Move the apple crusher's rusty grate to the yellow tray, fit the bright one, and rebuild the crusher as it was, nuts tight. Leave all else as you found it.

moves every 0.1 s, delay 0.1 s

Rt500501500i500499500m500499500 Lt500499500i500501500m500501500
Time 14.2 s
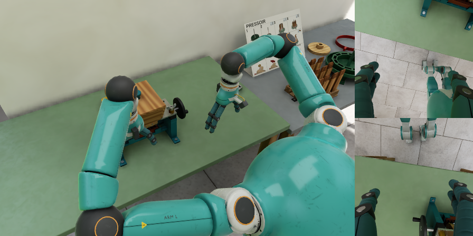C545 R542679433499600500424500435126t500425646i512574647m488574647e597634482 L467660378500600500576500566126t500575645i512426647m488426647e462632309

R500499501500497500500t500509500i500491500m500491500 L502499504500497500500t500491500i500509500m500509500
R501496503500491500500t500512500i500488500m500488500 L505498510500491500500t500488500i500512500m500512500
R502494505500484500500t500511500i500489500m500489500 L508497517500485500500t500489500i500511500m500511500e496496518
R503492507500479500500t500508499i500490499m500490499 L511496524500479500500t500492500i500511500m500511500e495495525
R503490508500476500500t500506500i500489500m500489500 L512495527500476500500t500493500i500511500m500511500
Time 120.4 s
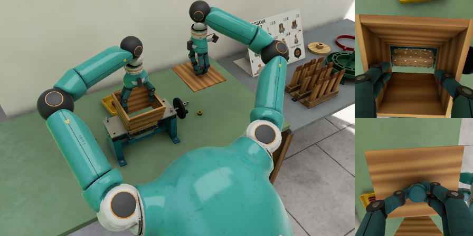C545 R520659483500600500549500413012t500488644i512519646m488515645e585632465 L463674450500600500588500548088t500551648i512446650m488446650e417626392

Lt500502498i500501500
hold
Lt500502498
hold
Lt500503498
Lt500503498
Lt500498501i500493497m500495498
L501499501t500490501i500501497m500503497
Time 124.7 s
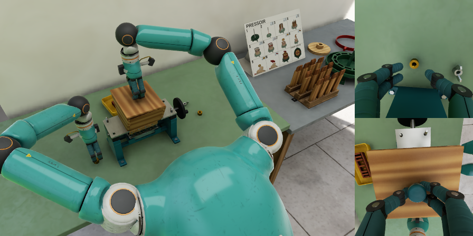C545 R461663451499600500549500413011t500487644i512518646m488514645e533624457 L417716423504600494452507588041t500530646i512472647m488472647e389638359

hold
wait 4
L499499501
hold
hold
hold
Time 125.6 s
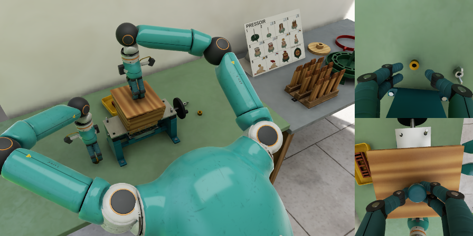C545 R461663451499600500549500413011t500488644i512518646m488514645e533624457 L417716423503600494452507588041t500530646i512472647m488472647e389639359

R501505501
R502504502
R504504502
R505504503
hold
R501502501
R501502501
R500502500
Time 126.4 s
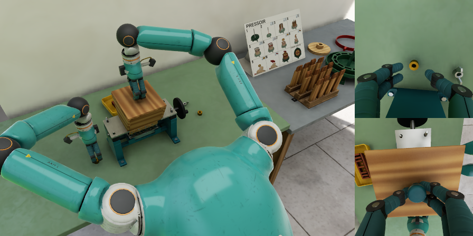C545 R462664451500600500549500413011t500487645i512518646m488513645e533625458 L417716423503600494452507588041t500530646i512472647m488472647e389639359

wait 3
Rt500512496i500483493m500490496
Rt500504499i500494498m500497499
Rt500499500i500501500m500501500
R500501500t500498500i500502500m500502500
R500500500t500496500i500503500m500503500
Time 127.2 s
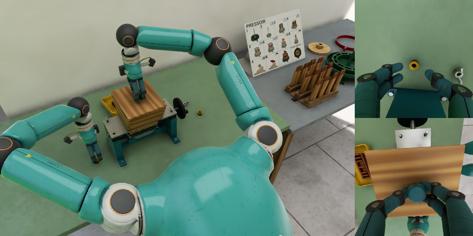C545 R462664451500600500549500413014t500486644i512520646m488515645e533625458 L417716423503600494452507588041t500530646i512472647m488472647e389639359

R500497500t500495500i500504500m500503500
R501493500t500484500i500512500m500512500
R501489500t500483500i500510500m500514500
R500484501t500488500m500514500
R502482502t500497501i500500501m500506501
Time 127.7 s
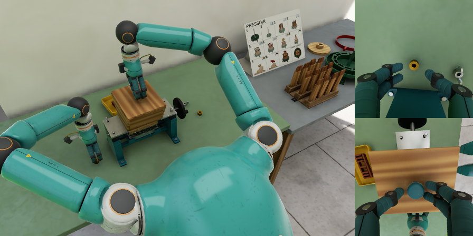C545 R462660451500600500549500413042t500470645i512531646m488527646e533624457 L417716423503600494452507588041t500530646i512472647m488472647e389639359

R515484510i500497501m500500501e513491500
R530488519t500502501m500497501e527494508
R540498525499500499500i500498500m500497500e536502515
R542510527498500499500t500501500e540508518
R540518526e541512517
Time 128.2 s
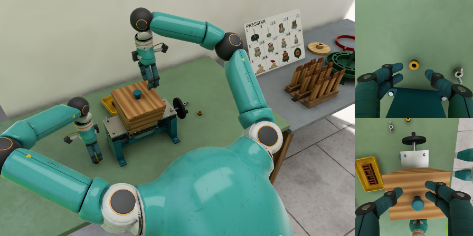C545 R475655460501600499549499413042t500470646i512529647m488529647e543621459 L417716423503600494452507588041t500530646i512472647m488472647e389639359

R539522525499500499500e540515515
R539525525e538516512
R538526524499500499500e538516509
R538527524498500499500e537516507
R537526524e535516505
